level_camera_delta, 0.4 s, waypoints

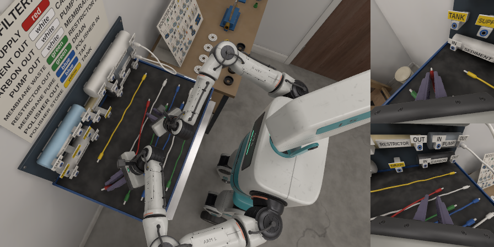R -50 976 436, -46 71 54, 76 -1 65, 24. L -196 986 127, -64 71 -30, -42 0 91, 12. Base. Camera 1030, 9 92 37, 100 -10 0

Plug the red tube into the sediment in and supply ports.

R492503492500494501500 L506496500500521500488 B500500500
